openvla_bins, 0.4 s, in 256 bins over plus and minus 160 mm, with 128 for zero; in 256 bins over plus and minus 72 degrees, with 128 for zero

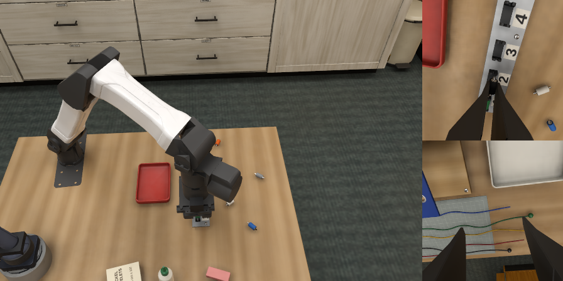R 26 371 599, 3 67 74, -13 -73 67, 75. L -34 129 930, 1 62 79, 100 -5 3, 10. Camera 822, -1 -66 -75

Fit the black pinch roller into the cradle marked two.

128 128 128 128 128 128 255 127 131 131 128 128 128 0
